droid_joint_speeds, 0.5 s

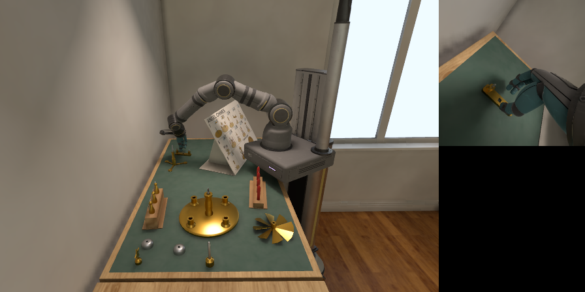R joints 32 58 -13 75 -33 55 114, 368 -406 843, -1 -1 -100, -68 -74 1, 29, tips 12 19 104, 20 60 105, 6 60 105. Torso joints 576. Base. Camera 831 808 1414, -46 -79 -40, -86 50 -1

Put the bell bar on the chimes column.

[0.03, 0.12, 0.04, -0.06, -0.04, -0.03, 0.07, 0.80, 0.000, 0.011, 0.000, -0.001, -0.011, 0.000, 0.000, -0.016, 0.000, -0.001, 0.000, 0.000, 0.000]
